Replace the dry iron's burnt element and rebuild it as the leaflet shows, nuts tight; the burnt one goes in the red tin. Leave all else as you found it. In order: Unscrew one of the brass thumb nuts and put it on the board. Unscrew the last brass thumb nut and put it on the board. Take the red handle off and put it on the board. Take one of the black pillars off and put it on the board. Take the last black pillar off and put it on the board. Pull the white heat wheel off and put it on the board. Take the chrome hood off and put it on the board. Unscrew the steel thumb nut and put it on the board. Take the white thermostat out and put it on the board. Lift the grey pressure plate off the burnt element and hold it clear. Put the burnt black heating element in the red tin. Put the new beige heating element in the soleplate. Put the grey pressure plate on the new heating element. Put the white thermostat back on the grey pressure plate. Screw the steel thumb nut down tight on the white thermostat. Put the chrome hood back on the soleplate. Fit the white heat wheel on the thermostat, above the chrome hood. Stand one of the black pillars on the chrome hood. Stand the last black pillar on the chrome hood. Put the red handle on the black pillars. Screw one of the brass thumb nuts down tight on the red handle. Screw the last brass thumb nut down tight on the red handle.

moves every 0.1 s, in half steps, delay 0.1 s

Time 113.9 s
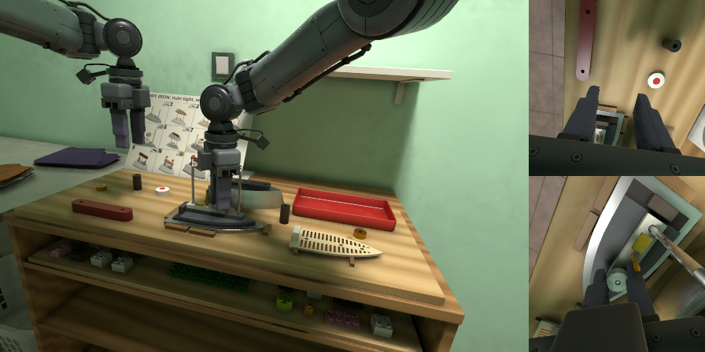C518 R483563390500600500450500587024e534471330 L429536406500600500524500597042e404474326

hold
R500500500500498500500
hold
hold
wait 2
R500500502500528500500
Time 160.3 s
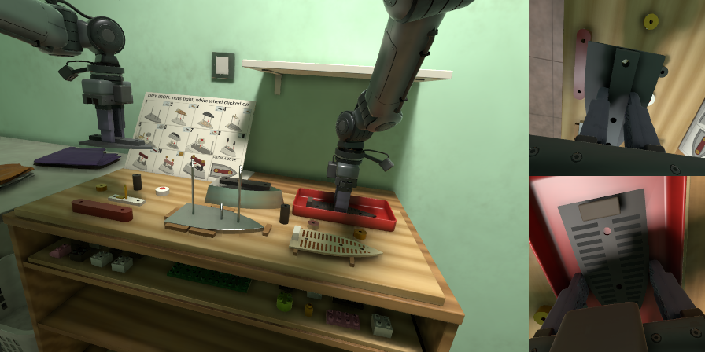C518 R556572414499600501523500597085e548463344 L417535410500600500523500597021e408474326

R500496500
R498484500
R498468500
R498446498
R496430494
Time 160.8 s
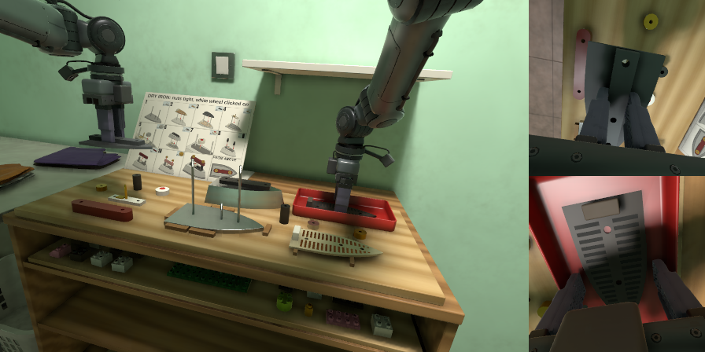C518 R556568414499600501523500597083e549464341 L417535410500600500523500597021e408474326

R492440471
R484458447500500500510
R476478422
R471494408
R469500400498500500500
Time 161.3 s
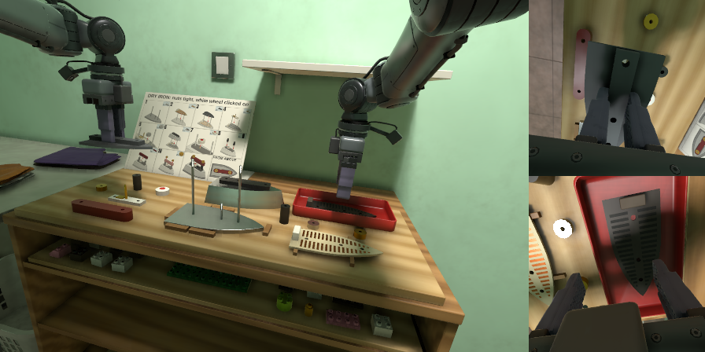C518 R552555403499600501523499597083e548470323 L417535410500600500523500597021e408474326

R467500399
R469502403
R470502410
R477500432
R485500459500500500500
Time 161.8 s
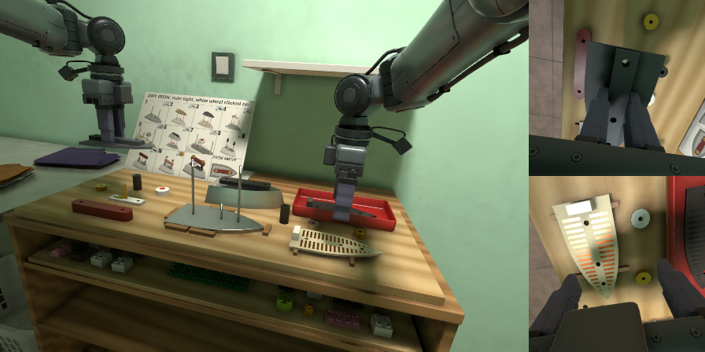C518 R544554376500600500523500597093e546471297 L417535410500600500523500597021e408474326

R493500481
hold
hold
hold
hold
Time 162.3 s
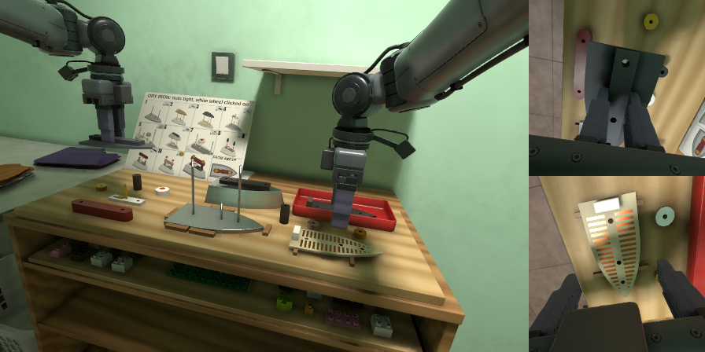C518 R542554370500600501523500597093e546470291 L417535410500600500523500597021e408474326

R500520502
R502544502498502498500
R502564500e521498518
R500572500e515498521
R502554500
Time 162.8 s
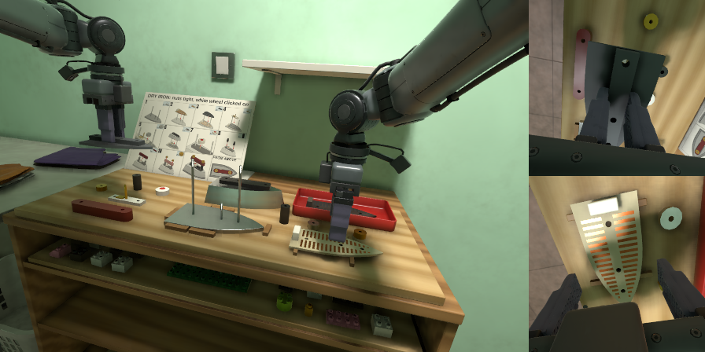C518 R542563371500600499524500597093e549470294 L417535410500600500523500597021e408474326

R502530500
R500512500
hold
hold
R500500502500500500460
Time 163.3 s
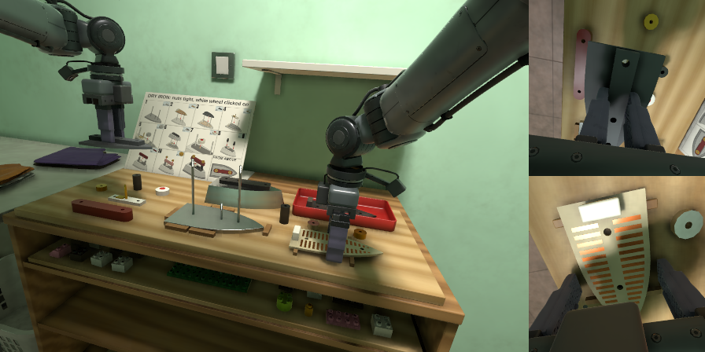C518 R542571371500600500524500597093e551470297 L417535410500600500523500597021e408474326

R500500500500500500460
R500500500502500500460
hold
hold
R498500502500500500460
R498500502498500500490
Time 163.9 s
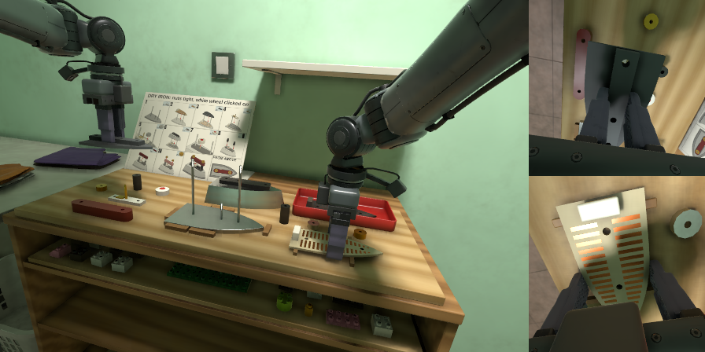C518 R542571370500600500524500597075e551470296 L417535410500600500523500597021e408474326

R500500502500500500490
R500490500500500500490
R500476500
R496454502
R490428503
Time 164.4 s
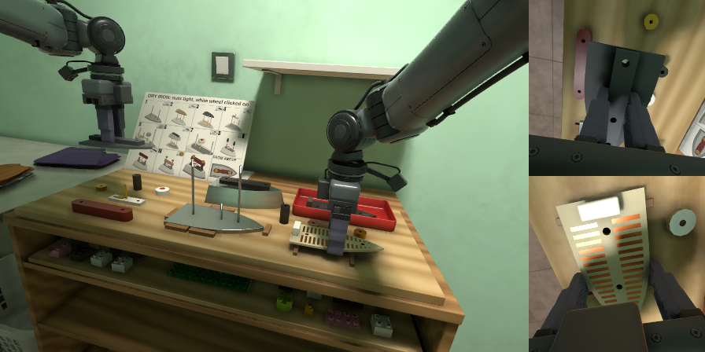C518 R542568371501600500524500597075e551470296 L417535410500600500523500597021e408474326

R475414508
R457416515
R440422520
R430426523
R424434527
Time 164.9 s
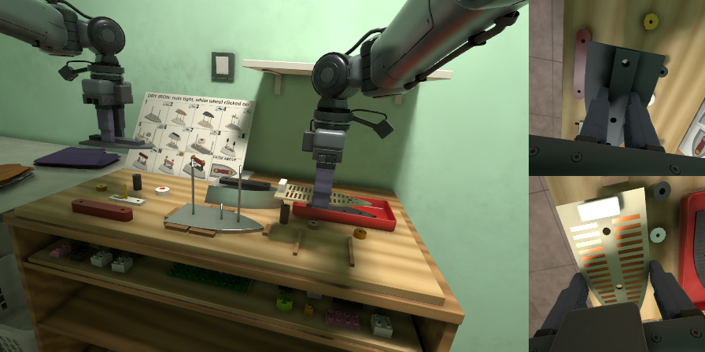C518 R531545374501600500524500597075e538472292 L417535410500600500523500597021e408474326

R416448528
R410464530
R405480531
R401492533500498502500
R399498533
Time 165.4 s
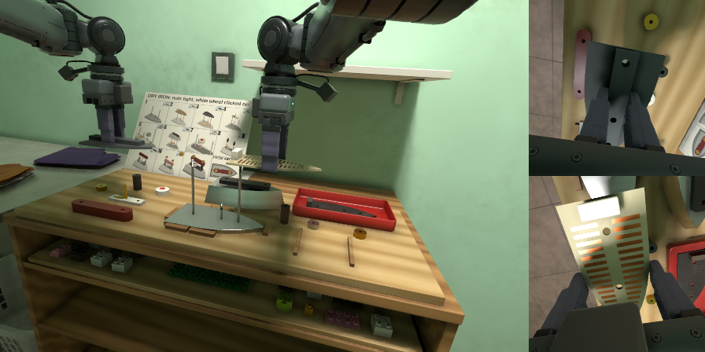C518 R507535382501600500524500597075e521474299 L417535410500600500523500597021e408474326

R401498531
R405498531
R420500526
R445500518
R469500510
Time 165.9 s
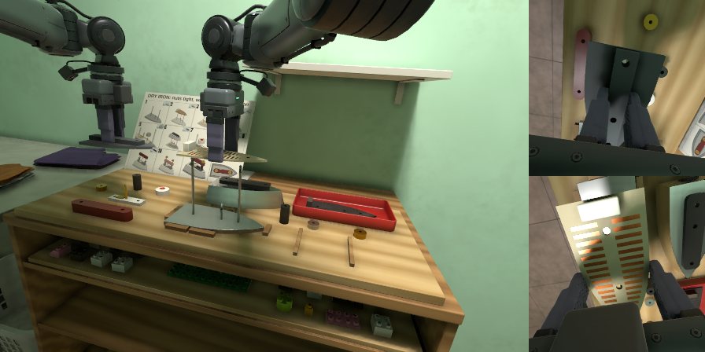C518 R483535390500600500523500597075e520475313 L417535410500600500523500597021e408474326

hold
hold
R500498500
hold
R500504502
R502514500500500498500
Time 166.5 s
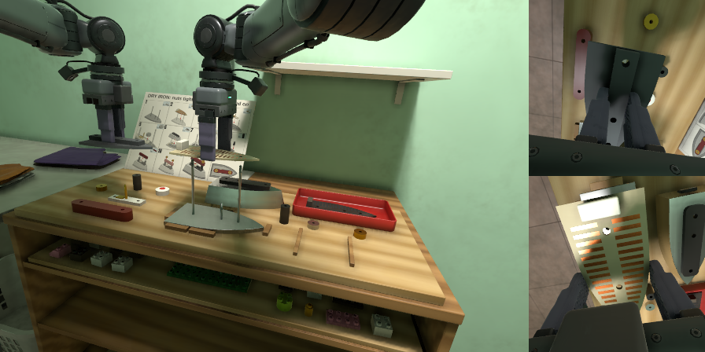C518 R480534391500600500524500597075e519474315 L417535410500600500523500597021e408474326

R502518500
R500516500
R500512500
R500510500
R500506502
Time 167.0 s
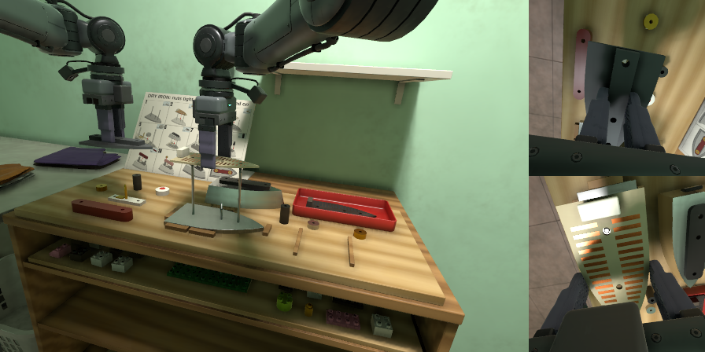C518 R480539391501600500524500597075e522474317 L417535410500600500523500597021e408474326

R500502502
hold
hold
R500516500
R500532500
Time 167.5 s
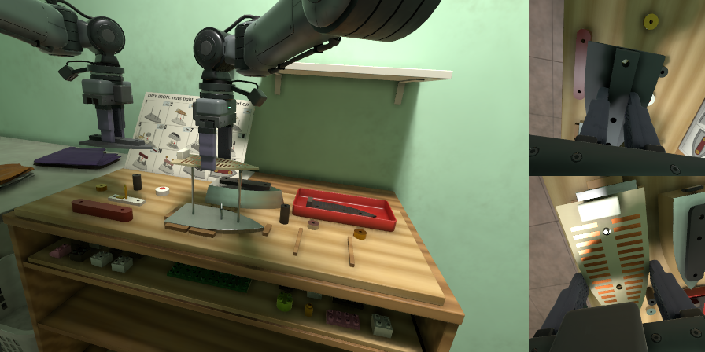C518 R480541391501600500524500597075e524474318 L417535410500600500523500597021e408474326

R500544500
R500552500
R500558500
R500558502
R500558502
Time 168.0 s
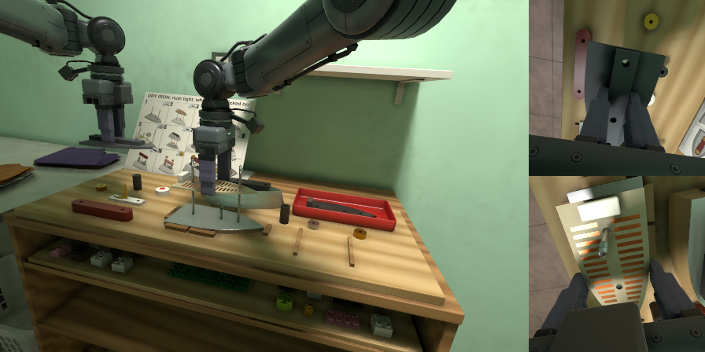C518 R480554391501600500524500597075e529473323 L417535410500600500523500597021e408474326

R500558500
R500556500
R498550500
R500534500
R500520500500500500513
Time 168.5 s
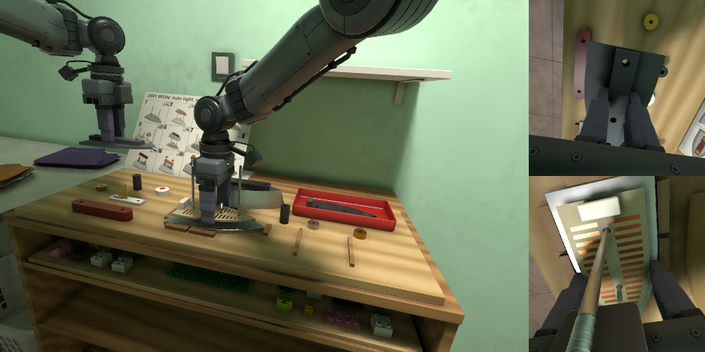C518 R480569391501600500524500597075e529472331 L417535410500600500523500597021e408474326

R500508502
hold
R500502500
hold
hold
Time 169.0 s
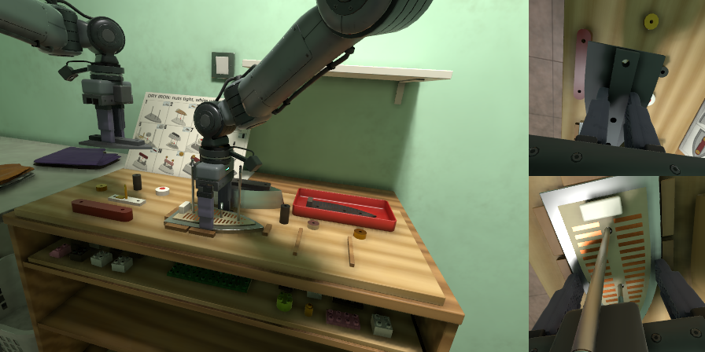C518 R480571391501600500523500597088e529471332 L417535410500600500523500597021e408474326

R500498502
R500486500
R500466500
R498442500
R498426500
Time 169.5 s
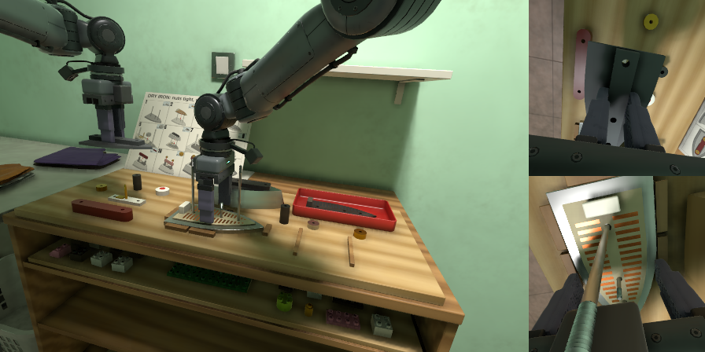C518 R480565391501600500524500597088e530472330 L417535410500600500523500597021e408474326

R500418502
R500418500
R500418500 L510496499
R500420500 L525494494
R506430500 L549490486
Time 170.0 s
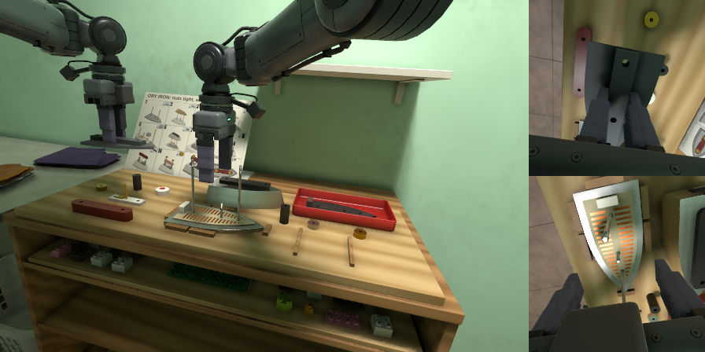C518 R480543391501600500523500597088e526474320 L419535410500600500523500597021e408474326

R518446501500500500460 L568488479
R548464501500500500460 L580490476
R576480502500500500460 L586492476
R594496503 L588494474
R600510503500500498468 L586494474
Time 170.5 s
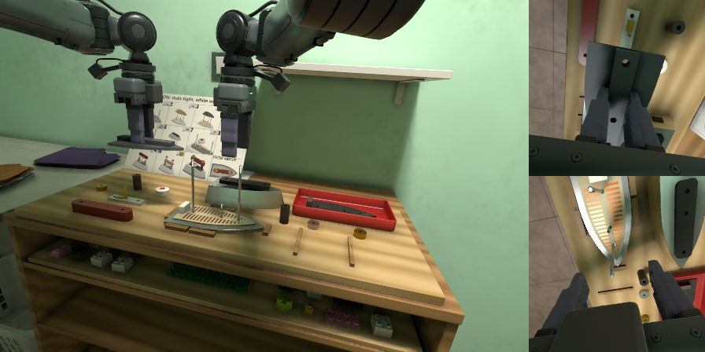C518 R493532391500600500524500597066e518475311 L439533403500600500523500597021e405474325

R600526503 L586496474
R596540503500500500500 L588498476
R590552505 L586496476
R584558504 L586496474
R582562502 L582498476
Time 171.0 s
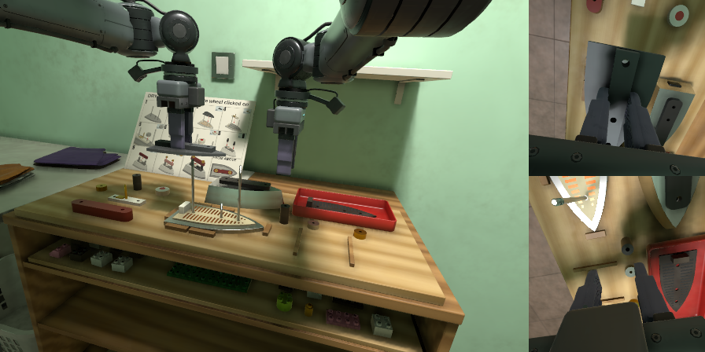C518 R519542392500600500523500597042e528475309 L463533396500600500523500597021e404474331

R576560502 L574498479
R558544502 L555496484
R536528503 L535496490
R514514501 L514496497
hold
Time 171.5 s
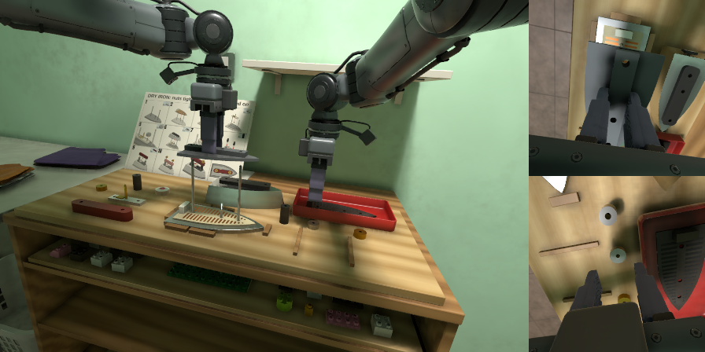C518 R535555392500600500523500597042e544472312 L478533391500600500523500597021e409475338

L500496500
hold
L500500500
L500508500
L500514500502500500500
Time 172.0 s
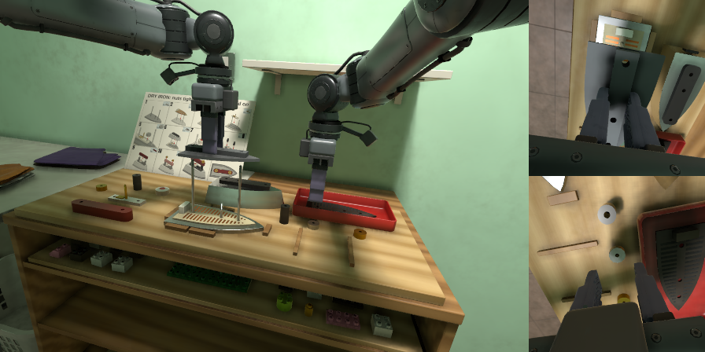C518 R535555392501600500523500597042e544472312 L478533391500600500523500597021e409475338

L502514500
L500510502
L500508500
L500506500
hold
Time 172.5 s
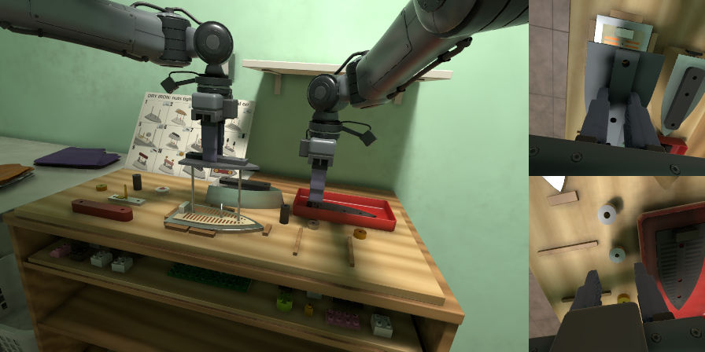C518 R535555392501600500523500597042e544472312 L478537391500600501523500597021e407475341

hold
hold
hold
L500512500
L500528500
L500542502
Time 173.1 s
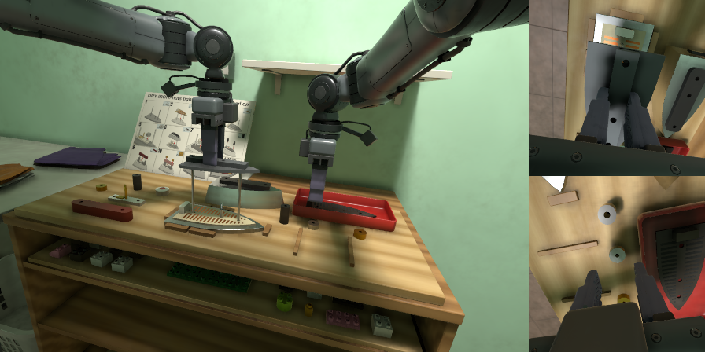C518 R535555392501600500523500597042e544472312 L478540391500600501523500597021e406475342

L500550500
L500552500
L500554500
L502554500
L500552500
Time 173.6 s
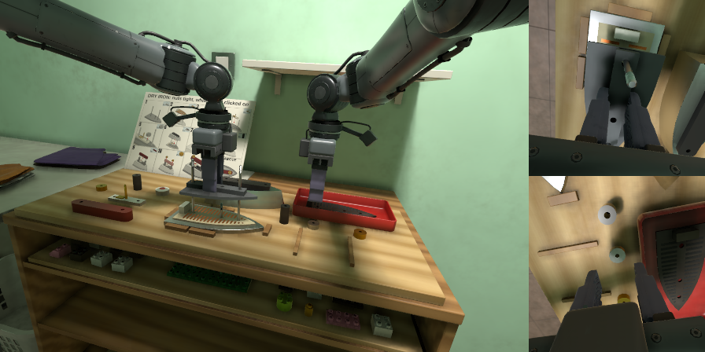C518 R535555392501600500523500597042e544472312 L478555391500600501523500597021e404474350

L500550500
L500546502
L500532500
L500518500500500500512
L500508500
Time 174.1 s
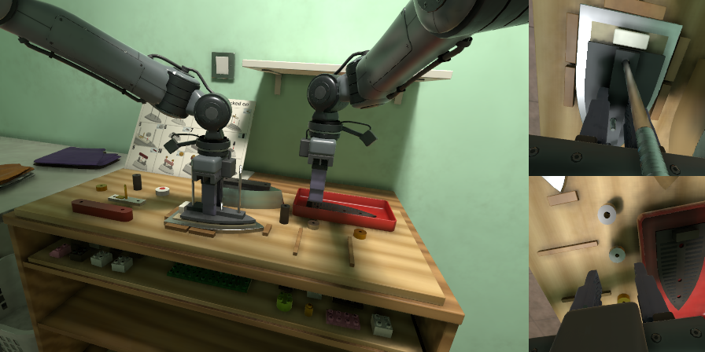C518 R535555392501600500523500597042e544472312 L478568391500600501523499597021e406473356

hold
hold
hold
hold
L500498500
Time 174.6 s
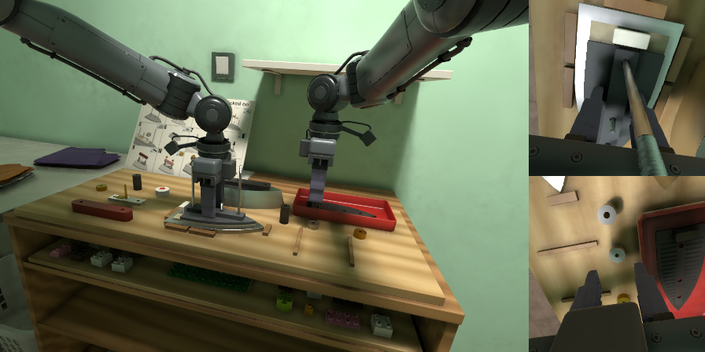C518 R535555392501600500523500597042e544472312 L478568391500600501523500597033e407473356

L500484500
L500466498
L500444498
L500428500
L500420500
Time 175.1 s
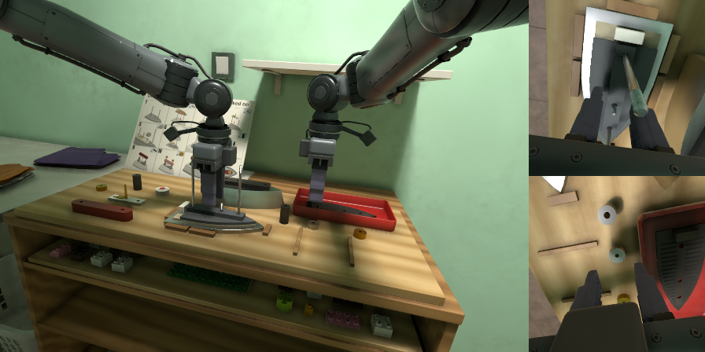C518 R535555392500600500523500597042e544472312 L478558391500600501523499597033e405474353

L500420500
L500420500
L498424502
L488438505
L473454508500502500506
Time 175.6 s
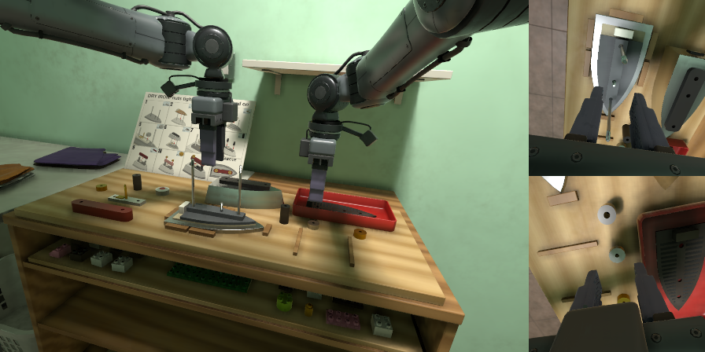C518 R535555392500600500523500597042e544472312 L478537391500600501523499597033e406475342

L445474518
L418490526
L405504531
L405518531
L407532531
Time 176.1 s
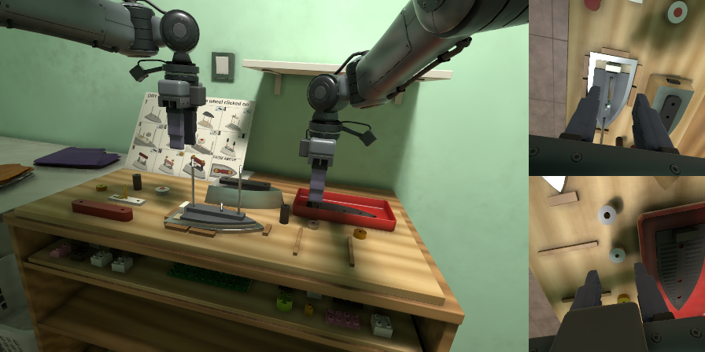C518 R535555392500600500523500597042e544472312 L459533398500600501524499597039e404474331

L410542530
L414550528
L418554526
L422556526
L426552527
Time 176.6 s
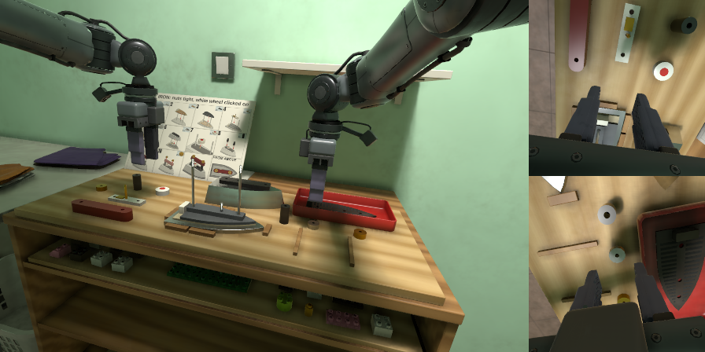C518 R535555392500600500523500597042e544472312 L435546406500600501524499597039e394474332

L444538520500500500500
L465524511
L486512505
hold
L500500500
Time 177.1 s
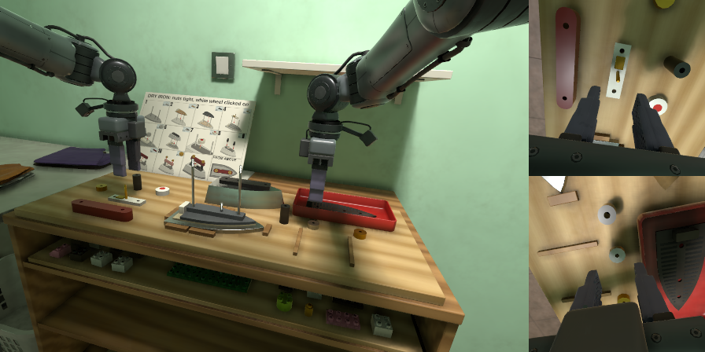C518 R535555392501600500523500597042e544472312 L424554410500600500524500597039e386473337

hold
R500502500 L500502500
R500512500 L500512500
R500526500 L500526498
R498548500 L502550498
R498564500500500502500 L502568500
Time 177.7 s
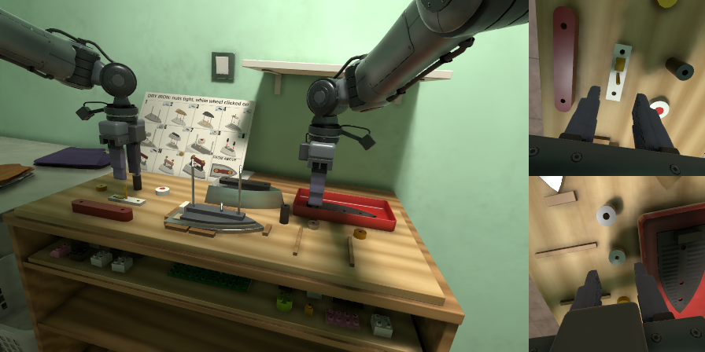C518 R535557392501600500523500597042e546472313 L424557409500600500524500597039e385472338

R502562500 L498566500
R502550500 L498552500500500500500
R500532500 L500534500
R500516500 L500518502
R500506500
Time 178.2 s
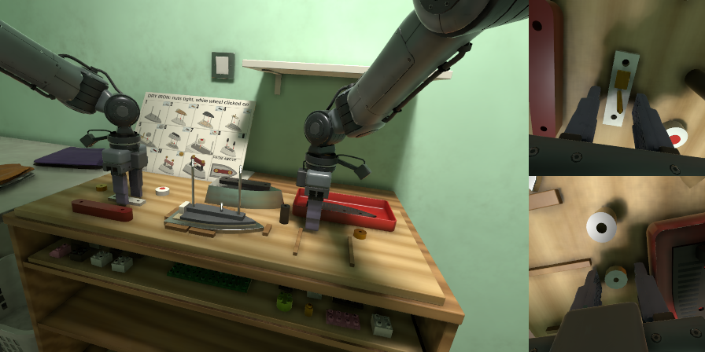C518 R535572392500600500523500597042e548471319 L424572410500600500524500597039e383472346

hold
L500500500
R500500500500500500460 L500500500500500500460
R500500500500500500460
R500500500500500500460 L500500500
hold
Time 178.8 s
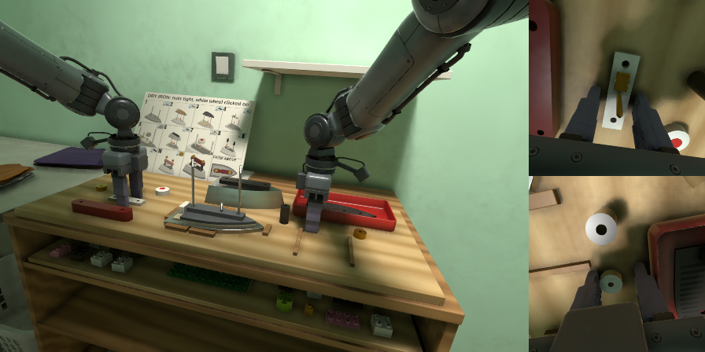C518 R535573392500600500523500597042e548471319 L424573410500600500524500597039e383472346

R500500502500502500461
hold
R500496500 L500496500
R500484498 L500482500
R500468498 L502464500
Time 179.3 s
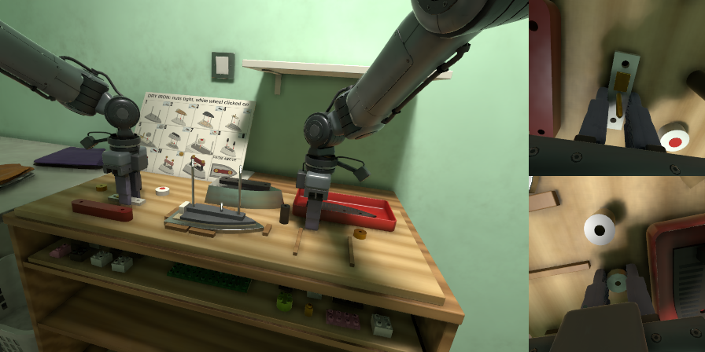C518 R535572392500600500524500597024e548471319 L424572409500600500524500597023e383472346

R498444500 L508438499
R500422494 L519418493
R503410482 L537414487
R504408468 L560420480
R507412460 L574426475
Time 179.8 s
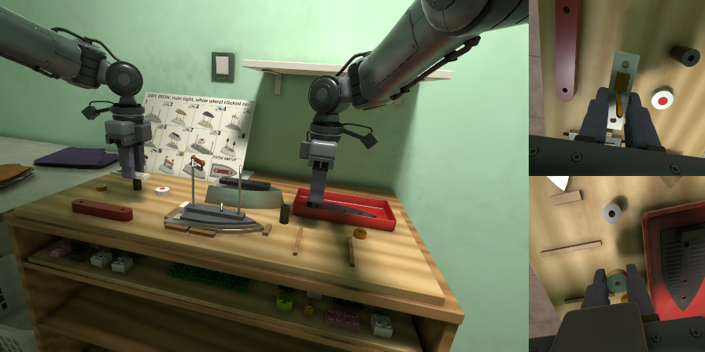C518 R535553389500600500524500597024e545472311 L430553408500600501524499597023e386473338

R509422461e386516468 L580432474
R506442466e383510477 L584438472
R502464474e417504488 L586446470
R503482488 L594464471
L600480469
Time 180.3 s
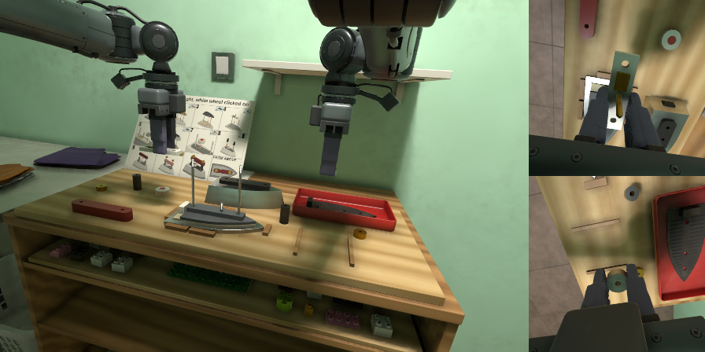C518 R537536381500600500524500597024e521475303 L452536399500600500524500597023e401474331

L599490467
L593498469
L572500475498498500500
R500500500 L547500485
L523500492500500498500
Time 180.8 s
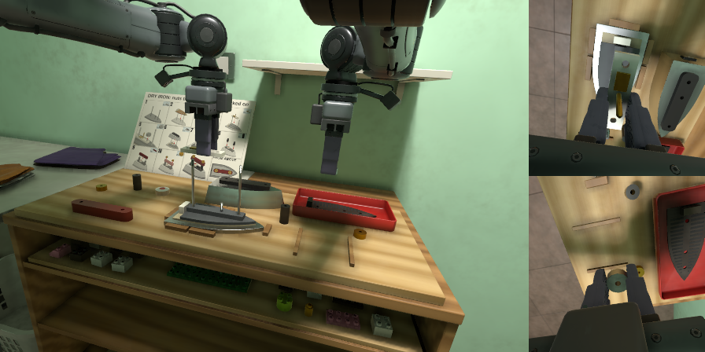C518 R537536381500600500524500597024e519475303 L476534392499600500523500597023e407475338

hold
hold
hold
L500510502
L500518502500498502500
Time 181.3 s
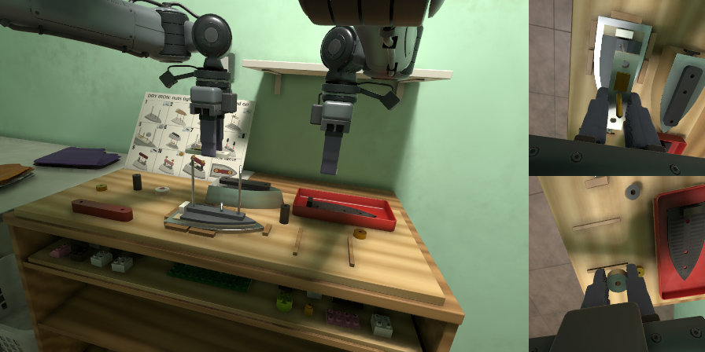C518 R537536381500600500524500597024e519475303 L478534391500600500523500597023e408475339

L500518502
L500514500500500500500
L500512500
L500508500
L500504500
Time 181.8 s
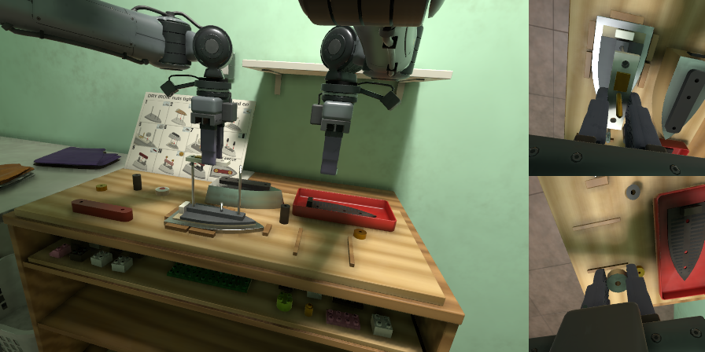C518 R537536381500600500524500597024e519475303 L478539391499600500523500597023e407475342

hold
hold
hold
R500500500500498498500 L500516500
L500534500
L500548502
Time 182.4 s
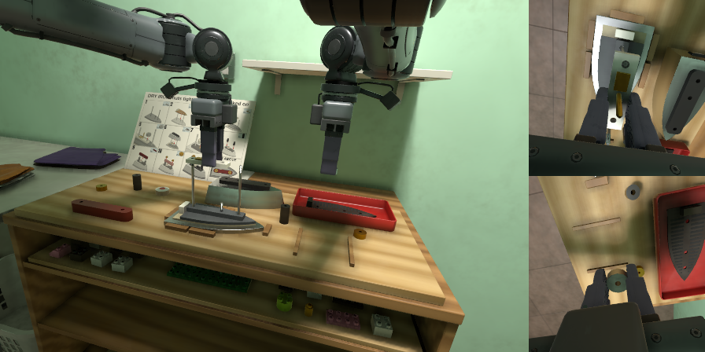C518 R537536381500600500524500597024e520475303 L478541391499600500523500597023e406475343

L500556500
L500560500
L500560500
L500560500
L500556500
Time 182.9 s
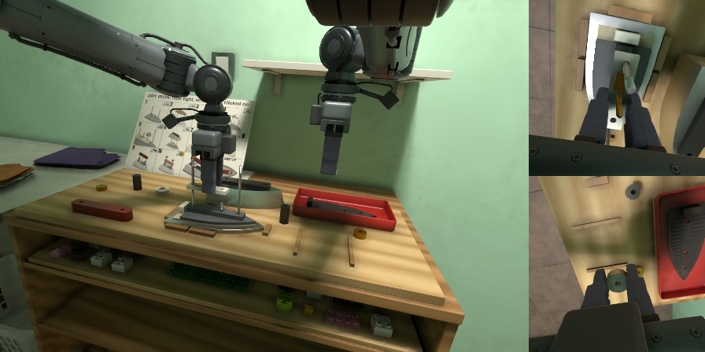C518 R537536381501600500523500597024e520475303 L478556391499600500523500597023e404474352

L500540500
L500522500500500500512
L500510500
hold
hold
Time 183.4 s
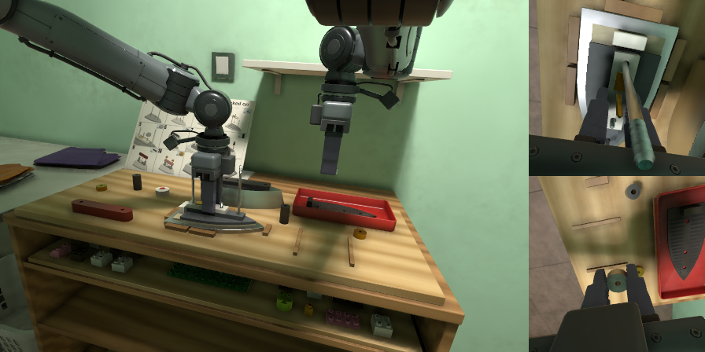C518 R537536381501600500523500597024e520475303 L478566392499600500523500597023e406473356

hold
hold
L500496500
L500482500
L500464500
L500442500
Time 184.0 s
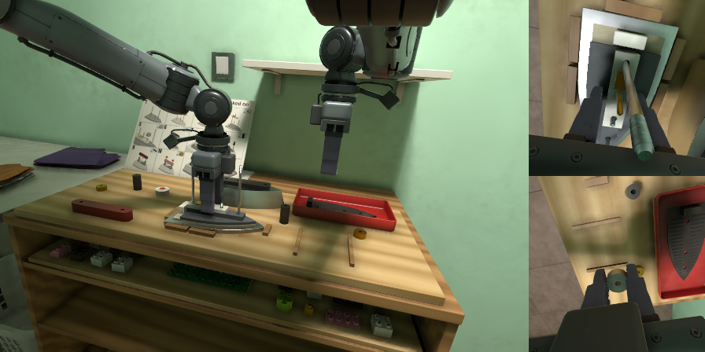C518 R537536381501600500523500597024e520475303 L478564391499600500523500597035e405473355

R498500500 L500424500
R488498501500498500500 L500416500
R474498504500494500500 L500416500
R451496508500488500500 L500422500
R431494511500484500500 L496432506
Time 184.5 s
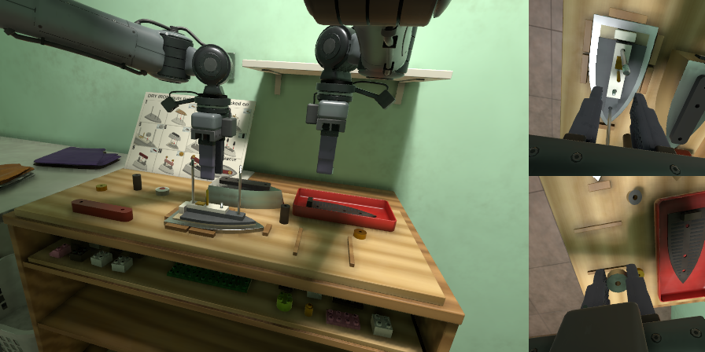C518 R534536381500600500521500598024e520475303 L478544391500600500523500597035e405475345

R415494514500482500500 L474450522
R411494516500480502500 L453468541500500500517
R409494515500478502500 L434486557
R409496515500478500500 L425502567
R411496516502480500500 L423520569500502500500
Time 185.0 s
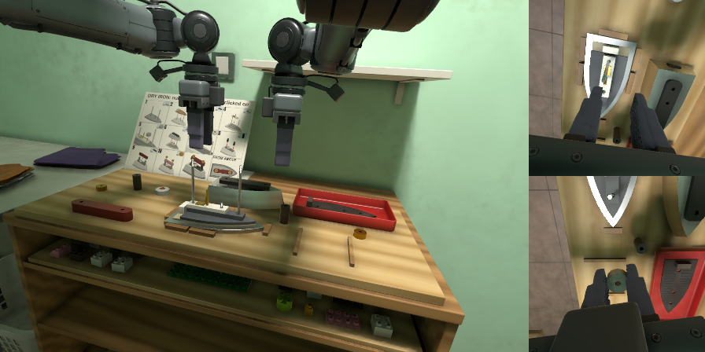C518 R511534385500600500503500600024e519475305 L468532400500600500523500597035e409475337

R413498516500480502500 L427536567
R415500514500480502500 L429552563
R421504512500482500500 L433560561
R443518510500486500500 L438564556
R461536507500492502500 L442564550
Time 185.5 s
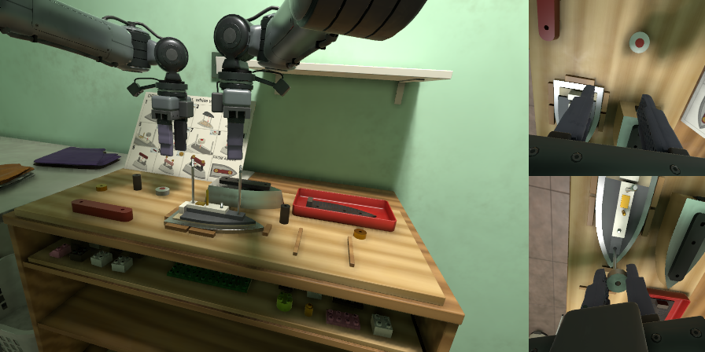C518 R488535389501600500484500599024e519474314 L448543418500600500524500597052e403474347

R482556503 L457550537
R496568500 L474530524
R504556498 L489514511
R504536500
R500518500
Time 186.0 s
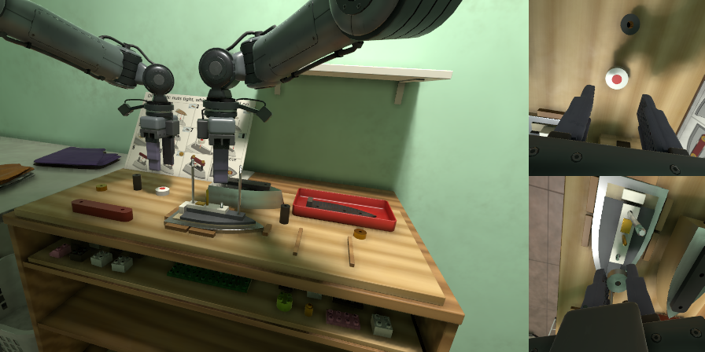C518 R482548390500600500481500598024e531473325 L438555427500600500524500597052e396472357

hold
hold
hold
R502512500
R500526500
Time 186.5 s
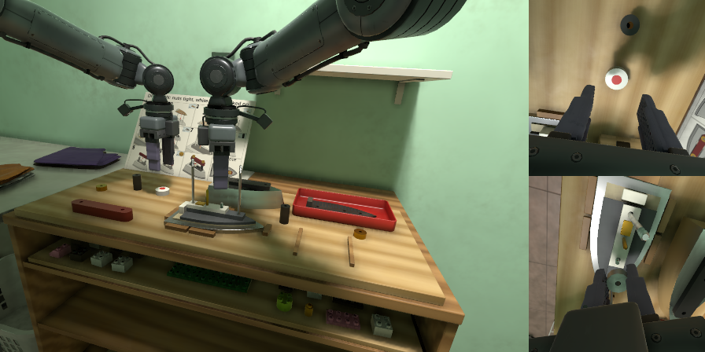C518 R482551390500600500481500598024e533472326 L438554427500600500524500597052e396472356

R500536500
R500540500
R500530500
R500516502
R500510500500498500500
